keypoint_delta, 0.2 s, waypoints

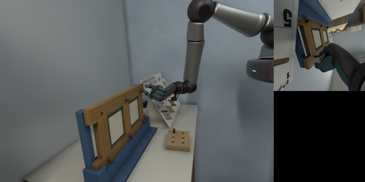R 35 139 692, -91 -42 7, -30 50 -81, 11, tips 15 29 125, 15 67 126, 7 43 74, -10 40 66, -21 39 59. Base. Camera 377, -2 21 98, 100 9 0

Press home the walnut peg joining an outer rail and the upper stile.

R512500495499502497501498505t500500500i501498500r500500500l500501499 B500500500
